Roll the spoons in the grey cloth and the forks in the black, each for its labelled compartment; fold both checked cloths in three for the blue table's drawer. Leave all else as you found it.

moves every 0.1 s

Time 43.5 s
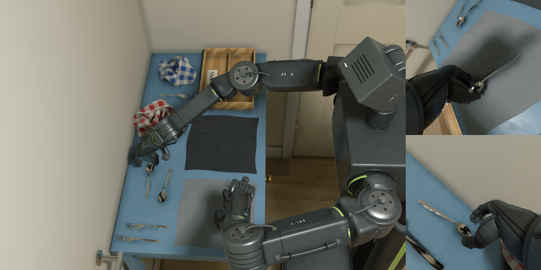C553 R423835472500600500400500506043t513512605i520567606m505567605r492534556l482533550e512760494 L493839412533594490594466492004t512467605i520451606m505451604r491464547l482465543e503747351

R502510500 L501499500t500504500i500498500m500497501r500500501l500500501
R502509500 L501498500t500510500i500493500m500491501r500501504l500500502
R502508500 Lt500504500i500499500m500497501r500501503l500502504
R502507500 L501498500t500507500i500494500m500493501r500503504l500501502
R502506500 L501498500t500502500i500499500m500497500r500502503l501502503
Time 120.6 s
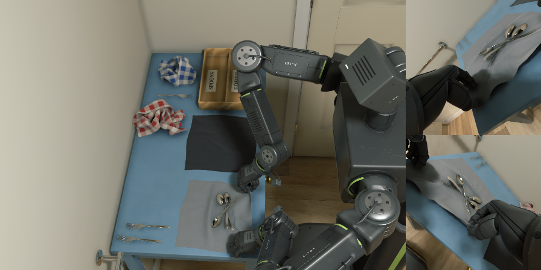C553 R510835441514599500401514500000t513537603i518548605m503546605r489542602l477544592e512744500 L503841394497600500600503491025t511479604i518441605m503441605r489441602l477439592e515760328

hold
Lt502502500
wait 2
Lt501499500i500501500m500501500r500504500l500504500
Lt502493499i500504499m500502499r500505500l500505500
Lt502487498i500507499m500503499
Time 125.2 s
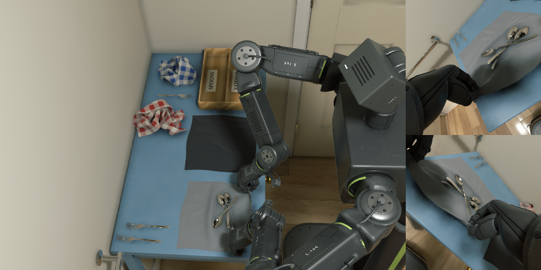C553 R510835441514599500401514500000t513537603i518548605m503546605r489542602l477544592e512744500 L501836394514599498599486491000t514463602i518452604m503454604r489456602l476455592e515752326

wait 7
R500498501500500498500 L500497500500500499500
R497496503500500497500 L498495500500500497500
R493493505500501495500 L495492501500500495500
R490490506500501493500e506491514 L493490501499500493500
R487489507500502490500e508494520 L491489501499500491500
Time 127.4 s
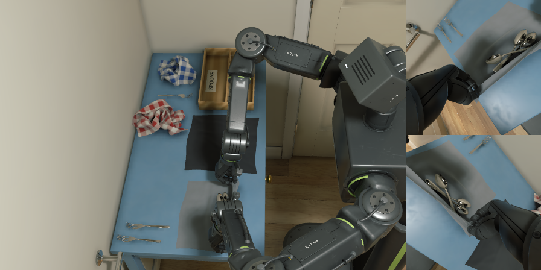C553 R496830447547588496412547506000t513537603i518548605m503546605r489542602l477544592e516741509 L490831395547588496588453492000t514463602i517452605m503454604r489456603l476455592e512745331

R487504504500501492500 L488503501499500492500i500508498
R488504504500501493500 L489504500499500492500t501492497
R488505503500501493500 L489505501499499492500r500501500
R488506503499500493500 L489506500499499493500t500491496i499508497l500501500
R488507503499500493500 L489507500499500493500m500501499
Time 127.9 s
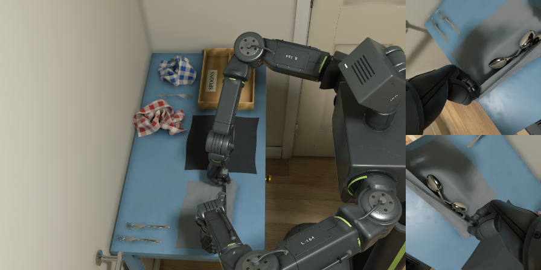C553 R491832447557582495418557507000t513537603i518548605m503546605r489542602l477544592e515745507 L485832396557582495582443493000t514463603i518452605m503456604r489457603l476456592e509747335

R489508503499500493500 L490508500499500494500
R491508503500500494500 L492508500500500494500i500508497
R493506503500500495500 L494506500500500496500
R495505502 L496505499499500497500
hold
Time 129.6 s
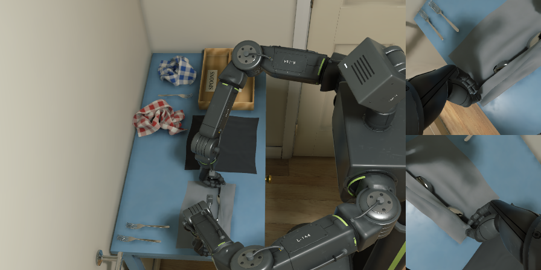C553 R485836449563578494423563507010t513528604i518551605m503551605r489551602l478551592e514750504 L481836396563578495577437493010t512472605i518449605m503449605r489450602l476448592e507751339

R498503500500500503500t500494500i500505500m500505500r500505500l500506500 L498503500500500503500t500506500i500495500m500495500r500495500l500495500
R497503501500500503500t500498500i500502500m500502500 L497503501500500503500t500502500i500499500m500498500r500497500l500497500
R497503501500500504500t500496500i500505500m500505500r500505500l500506500 L497502501500500503500t500504500i500496500m500495500r500495500l500495500
R497502501500500504500t500498500i500503500m500502500r500503500l500503500 L496502501500500504500t500502500i500498500m500498500r500497500l500497500
R496502501501500507500t500497500i500503500m500503500r500503500l500503500 L496501500500500507500t500503500i500497500m500497500r500497500l500497500
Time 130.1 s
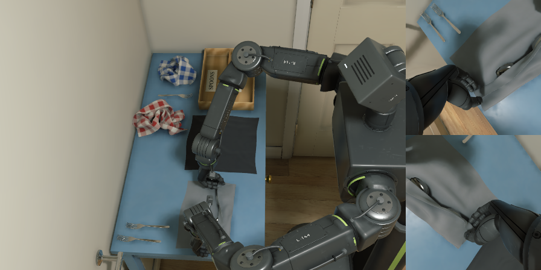C553 R484838449559580495420559507020t513523604i518556605m503556605r489556602l477558592e514750504 L479838396559580495580441493020t512477604i518444605m503444605r489444602l477442592e507752340

R496501500501500509500t500497500i500502500m500502500r500502500l500502500 L496501500501500509500i500498500m500498500r500498500e500495499
R496500500502500513500e500490499 L496500500501500513500t500502500i500498500m500498500l500498500e502495496
R496500501502500516500i500502500m500502500r500501500e500490500 L496500501502500517500t500502500m500498500r500498500e502494495
R495499501502500519500i500501500l500501500e501494503 L495499501502500519500i500499500
R495501501501500520500t500499500i500501500r500501500l500501500e503504508 L496500501502500520500t500502500i500499500l500499500
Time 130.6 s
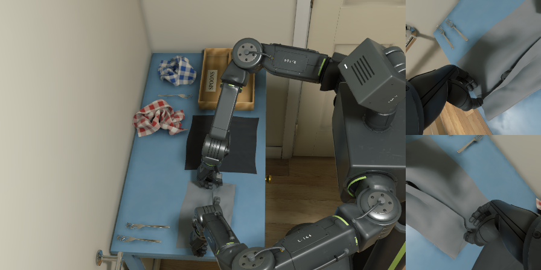C553 R481838449541591497409541508025t513521604i518558605m503558605r489558602l477560592e514747505 L476838396541591496591459492025t512479604i518442605m503442605r489441602l476440592e508749338

R495499500501500519500l500501500e503506508 L495499501502500518500m500499500
R494499500501500517500 L494500501502500516500
R494499500501500513500 L493499501501500513500
R493500500501500510500 L493500501501500510500
R492500501500500507500 L493499501501500508500
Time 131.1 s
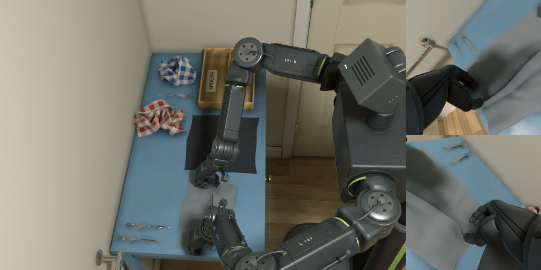C553 R477838449521598498403521509026t513520604i518559605m503559605r489559602l477561592e515749507 L472839397521598498597479491027t512480604i518442605m503441605r489441602l476439592e509750335

R492499501500500506500 L492499501501500506500
R492499502500500506500 L492499501500500506500
R492498501501500506500 L491498501500500506500
R490496502501500506500 L491496501500500506500
R489492501501500506500t500499500i500501500m500501500r500501500l500501500 L489492501501500507500i500499500r500499500l500499500
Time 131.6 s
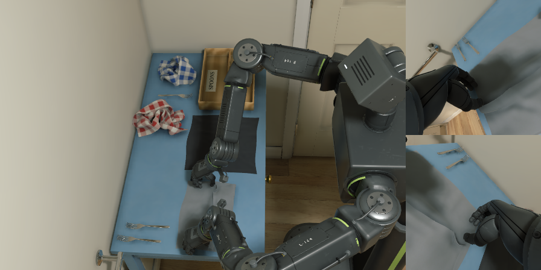C553 R473838450513599499401513509026t513520604i518559605m503559605r489559602l477561592e515749507 L468838397513599499599487491027t512480604i518442605m503441605r489441602l476439592e509752335

R487487502501500507500 L488487501501500507500
R487483501501500508500 L487483501501500508500
R487481501500500508500 L487481502501500507500
R489481501500500507500 L488481502500500507500m500499500e499492501
R491484502500500505500 L491484501500500505500e499493500
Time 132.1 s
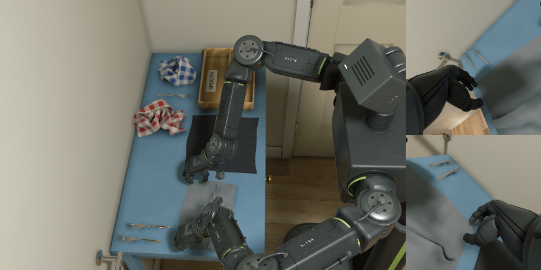C553 R467831450503600500400503509028t512519604i518559605m503560605r489560602l477561592e515747507 L462831397503600500600497491027t512480604i518441605m503441605r489440602l476439592e510750334

R494487502500500504500 L494487501500500504500e500494500
R497493501 Le500497500
R499496500 L499496501
hold
hold
L501499500
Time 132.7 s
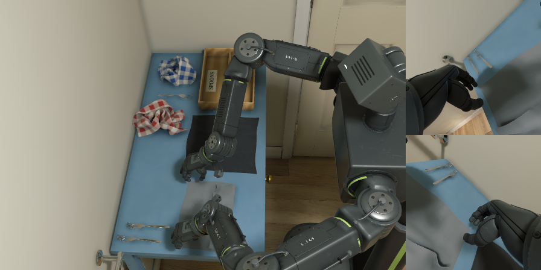C553 R465829450500600500400500509028t512519604i518559605m503560605r489560602l477561592e516745508 L460829398500600500600500491028t512480604i518441605m503440605r489440602l476439592e510748334

hold
hold
R501503501 L499503501
R500507502501500501500t500501500 L497507503500500501500m500501500
R499513503t500500501 L493513505
R498518503t500501500r500499500 L491517506500500502500t501499500m500501500r500501500
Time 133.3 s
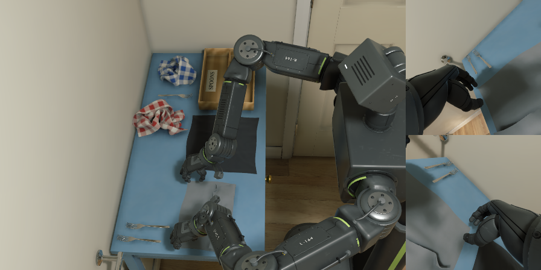C553 R465831451500600500400500509027t512520605i518559605m503560605r489560602l477561592e515747508 L459832399500600500600500491027t512480604i518441605m503441605r489440602l476439592e509750335

R498520503500500501500i500499500m500499500 L491519505t501500500i500501500
R498519502 L493519505
R499516501 L496516503
R500513500t500499500 L499513502
R501511500500500501500 L501511500e498507506
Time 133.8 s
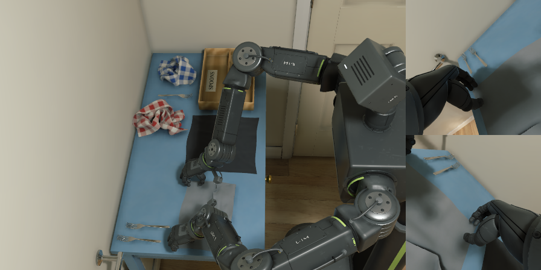C553 R463839451499600500400499509026t513520604i518559605m503559605r489559602l477561592e515752506 L456839400499600500600501491027t513480604i518442605m503441605r489441602l476439592e507755339

R501510500 L501510500e498506506
R502508500 L501508500e499503503
R501506501 L501506500
R501503501
hold
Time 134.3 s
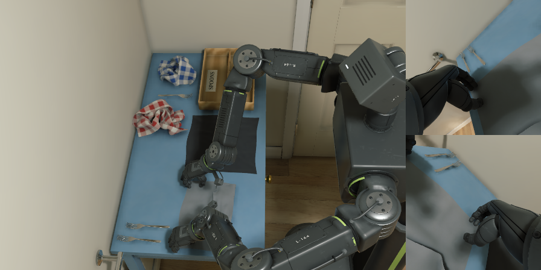C553 R464841451498600500400498509026t513520604i518559605m503559605r489559602l477561592e515754506 L456841400498600500600502491026t513480604i518442605m503441605r489441602l476439592e507756340

hold
Rt500501500i500499500r500496500l500495500 Lt500499500r500504500l501505500
Rt501507499i500496499m500499500r500495500l500494500 Lt500493499i500503500m500502500r500505500l501506500
Rt501513497i499494498m500497499 Lt501487497i500506499m500503499
Rt501514496i499493498m500496499r500497500 Lt501485496i500507498m500504499r500503500
Rt501511497r500498500l500498500 Lt501489497i500507498m500504499r500503500l500503500
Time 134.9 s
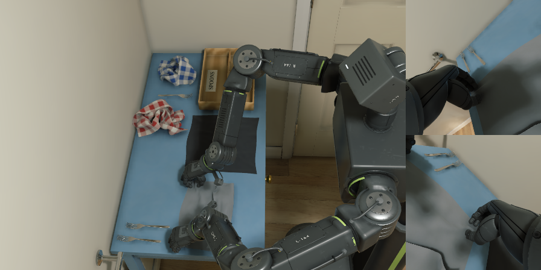C553 R464841451498600500400498509012t513530602i517553604m503556604r489554602l477556592e515755506 L456841400498600500600502491012t513470602i518446604m503444604r489446602l477444592e507757340

R502501500i500497500m500498500r500498500 L503502499500500500500
R504501500t500503500i500497500m500498500r500498500l500498500 L504501499t500497500i500503500m500502500r500502500
R504501500t500502500r500498500l500498500 L505501499i500503500m500502500r500502500l500502500
R504501500t500502500i500497500m500498500r500498500l500498500 Lt500498500r500502500l500502500
R504501500t500503500m500498501r500497500l500497500 L504501500t500497499i500503499m500502500r500503500l500503500
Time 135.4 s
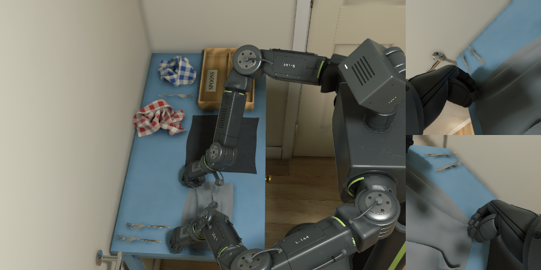C553 R464842451498600500400498509002t514536601i517549603m503553603r489551602l477553592e515755506 L456842400498600500600502491001t514464601i518452603m503448603r489449602l477448592e507757340

Ri500498500 L504501500i500503500m500502500
R504501501t500503499i500497499m500498500r500498500l500498500 L504501500t500497499r500502500l500502500
R504501501t500503499i500496499m500497500r500498500l500498500 L504501499m500502501
R504501500r500498500l500498500 Lt500496499i500503499m500502500r500502500l500502500
R503501500t500503499 L503502499i500504499
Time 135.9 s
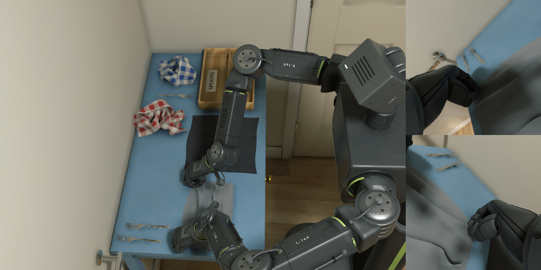C553 R465841451498600500400498509000t514537601i517548604m503549604r489548602l477549592e515755506 L457841400498600500600502491000t514463601i518452604m503451604r489452603l477451592e508757339

Rt500504499i500496499m500499500r500498500l500499500 Lm500502500r500502500l500502500
Rm500499500l500499500 Lt500495499
Ri500495499 Li499505499
Rt500505498m500498500l500498500 L502502500m500501500r500501500l500501500
Rr500499500 Lt501494498i499506499m500502500r500502500l500502500
Ri500494499
Rm500499500r500499500 L502502499i500507498
Rt501505499r500499500l500499500 Lt501493497m500502499r500502500l500501500
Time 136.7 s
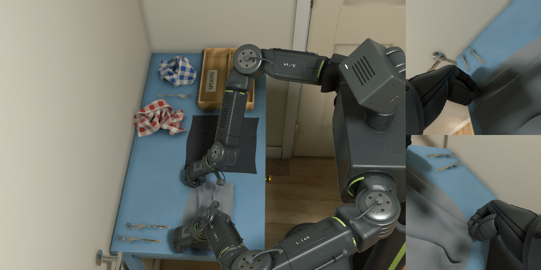C553 R465841451498600500400498509000t513538601i518546605m503547604r489545602l476547592e515755506 L458841400498600500600502491000t513463602i517453605m503454604r489456603l477454592e508757339

R502502500m500498500r500499500 Lt501492497l500501500
Ri499495498r500499500
Rt501506498i499494498r500498500l501498500 Lm500501500
Rm500497499 Li499507498l500501500
hold
Ri500494498 Lm500502500
Rt502507497r500499500 Lr500501500
R502500501 L502501499i500507497
R503497501 L503498499t501491496i500508497l500501500
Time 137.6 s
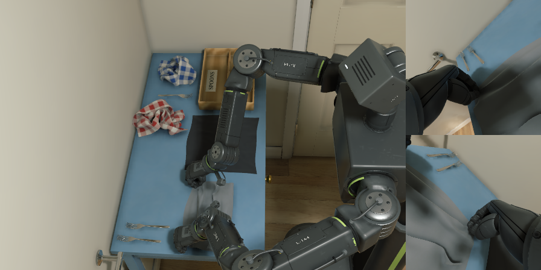C553 R466841451498600500400498509000t513539602i517545604m503546604r489542602l477544592e515754506 L458841400498600500600502491000t513463602i517453605m503455604r489458603l477456592e508757339

R504493500 L504494499
R504489500l500499500 L505489499m500502499
R505486499 L505485500
R505485500 L505485500
R505487500 L504487500
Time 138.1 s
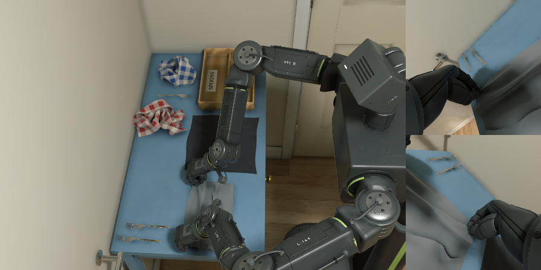C553 R467837451498600500400498509000t513539602i517545605m503546604r489542602l477543592e515752508 L459837400498600500600502491000t512463602i518454605m503456604r489458603l477457592e508754337

R503490500 L503491500
L502494500
L502497500
hold
hold
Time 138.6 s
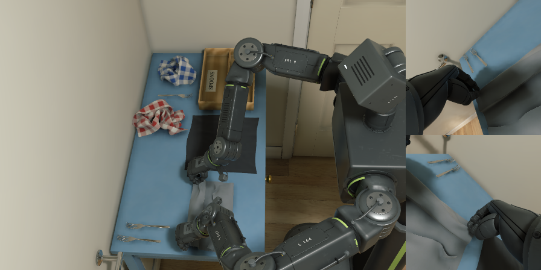C553 R468835451498600500400498509000t513539602i517545605m503546604r489542602l477543592e516750508 L460835400498600500600502491000t512463602i518454605m503456604r489458603l477457592e509753336

hold
R504496500 L504496500
R507493500500500501500 L507492500500500501500e501493497
R512488500e501491503 L513487499500500502500e500494500
R516485499500500502500 L517484498500500502500
R518483498500500502500 L520483498500500502500
